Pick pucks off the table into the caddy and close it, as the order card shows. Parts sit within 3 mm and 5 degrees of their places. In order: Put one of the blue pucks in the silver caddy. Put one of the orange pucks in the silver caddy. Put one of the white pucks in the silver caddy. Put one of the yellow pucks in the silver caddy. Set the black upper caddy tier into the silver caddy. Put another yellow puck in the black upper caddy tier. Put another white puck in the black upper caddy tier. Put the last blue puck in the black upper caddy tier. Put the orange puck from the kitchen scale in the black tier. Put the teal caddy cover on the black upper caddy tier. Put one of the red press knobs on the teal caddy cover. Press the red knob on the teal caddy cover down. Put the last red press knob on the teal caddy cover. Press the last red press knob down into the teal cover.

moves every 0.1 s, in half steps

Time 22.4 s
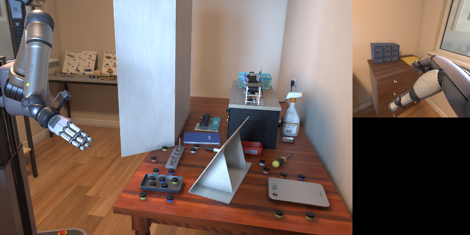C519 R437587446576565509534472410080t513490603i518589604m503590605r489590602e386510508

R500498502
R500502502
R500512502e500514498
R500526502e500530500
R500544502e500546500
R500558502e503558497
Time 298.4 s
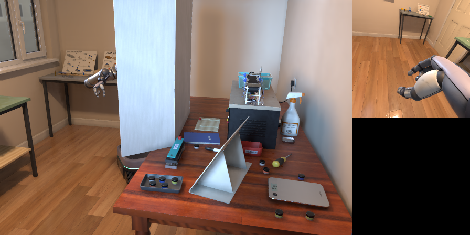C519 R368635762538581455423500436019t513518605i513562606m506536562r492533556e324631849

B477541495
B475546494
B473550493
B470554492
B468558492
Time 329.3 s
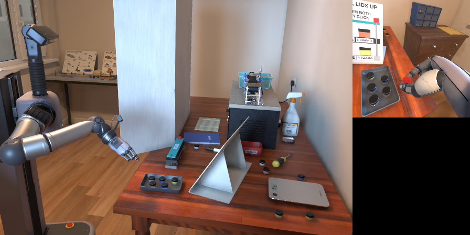C519 R462635518551579534555500417005t513526604i513551605m506538553r492536547e366611474

R581512621500476500500t502515495i503485494
R581518621500476500500t502517494i503484494
R581522623500474500500
R580526625502474500500
R578528624502474500500
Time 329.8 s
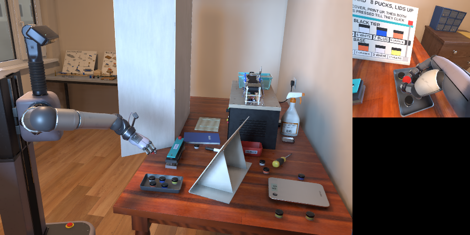C519 R478639541545579541568500426005t513527604i514551605m506537552r492536547e389585486

R578530624502474500500
R574534617502476499500
R566540607502478499500
R549546578500484498500e561520562
R529548548e542528539
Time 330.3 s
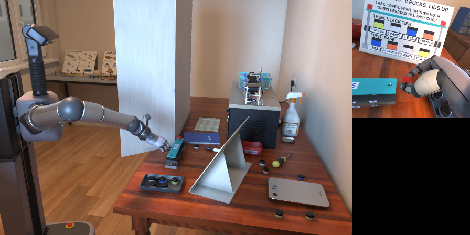C519 R490647561539579547577500437005t513527604i514551605m506537552r492536547e406582504

R513538524
Rt502514496i502486495
Rt501508498i500491497
Rt501507498i500493498
Rm500500501
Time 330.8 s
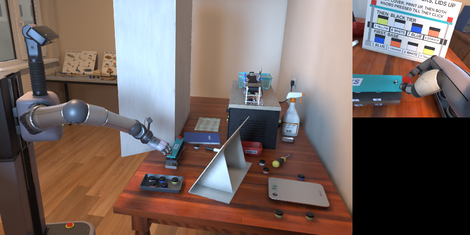C519 R491651563538579548578500438006t513526605i513551605m506537552r492536547e409585506

hold
R501498504
R510498519
R521500532
R522506534
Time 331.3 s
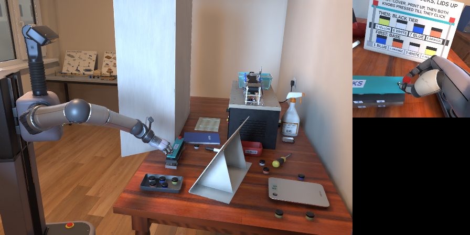C519 R493651565538579548578500438006t514526604i513551605m506537553r492536547e411585508

R518510527
R510514517
R504514507
hold
R500506502
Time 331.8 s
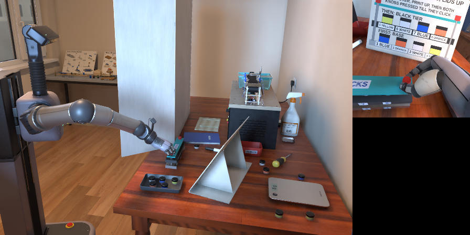C519 R495654568538579548578500438006t514526604i513551605m506537553r492536547e413587512

hold
hold
hold
hold
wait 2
R497498503
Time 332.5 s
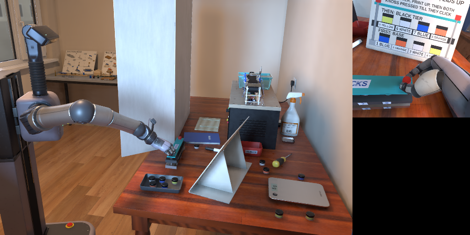C519 R495654568538579548578500438006t514526604i513551605m506537553r492536547e414587512

hold
hold
Rt500506498i501494498
Rt500502500i500498500
Rt500499500i500501500
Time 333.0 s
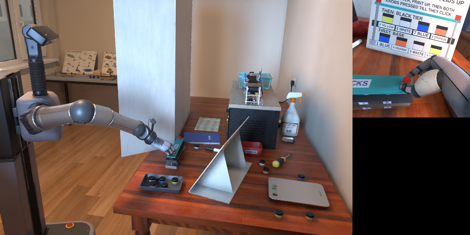C519 R495654568538579548578500438007t513525605i513552606m506537553r492536547e414587512

Rt500498500i500502500
Rt500497500i500503500
Rt501496500i500504500
Rt500496500i500504500m500500502r500499504
Rm500499506r500498505
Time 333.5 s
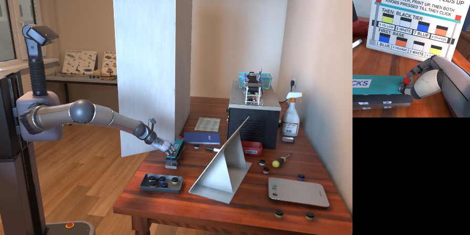C519 R495654568538579548578500438014t514521605i513557606m506537555r492535549e414587512

Rt499499500m500498506r500498506
Rm499500506r500499504
R498496501r500500503
R495484505m500500502r500500502
R487470509m500500501
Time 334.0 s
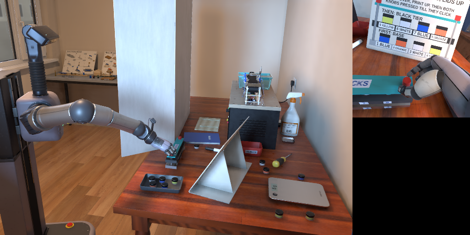C519 R495653568538579548578500438014t513520605i513558606m505536562r492534555e413587512

R480472516m500500501
R472484520
R477500517
R485508511
R492514506
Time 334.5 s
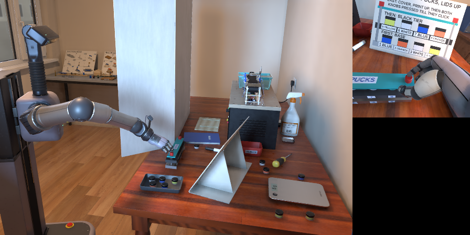C519 R491651570539579548578499437015t513520605i513559606m505536562r492534555e413585512

R495516503
R497520503
R497524503
hold
Ri498498499
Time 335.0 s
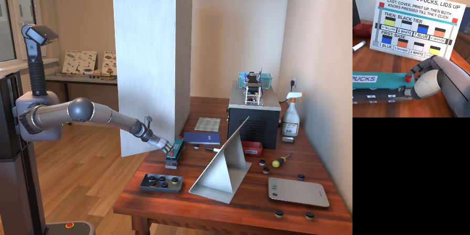C519 R491651570540578547578498437015t513520605i514560606m505536562r492534555e413585512

hold
hold
hold
R497486503t500494500i497503500
R494454501t500488500i496512500
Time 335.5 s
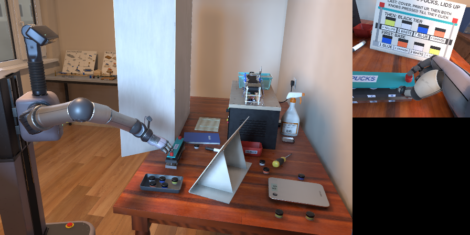C519 R491651571539579547578499438019t513517605i513561605m505536562r492534555e413585512

R483422487i496513500e468462471
R464400472i499509500
R440408452i502502500
R423426438i502499500
R414444429
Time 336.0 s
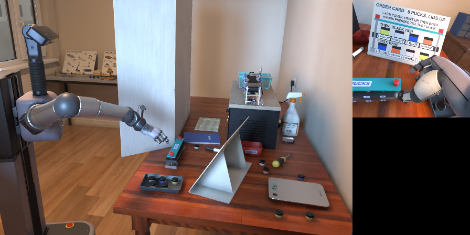C519 R482635563539579548578499437033t513508605i512572605m505536562r492534555e404578503

R412454431
R422464440
R437472454
R460482471
hold
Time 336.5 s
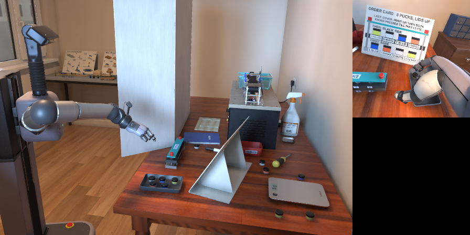C519 R470629553539579548578499438033t513508605i512571605m505536562r492534555e389580489

hold
hold
hold
hold
hold
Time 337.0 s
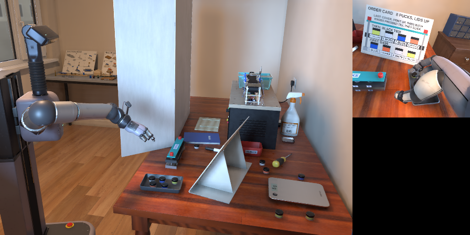C519 R469629552539579548578500438033t513508605i512571605m505536562r492534555e388581488

hold
hold
hold
hold
hold
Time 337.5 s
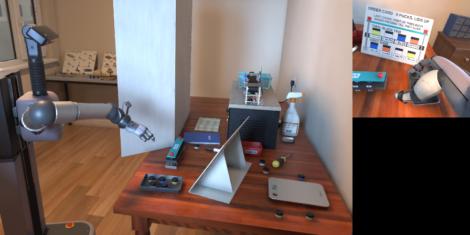C519 R469629552539579548578500438033t513508605i512571605m505536562r492534555e388581488

done
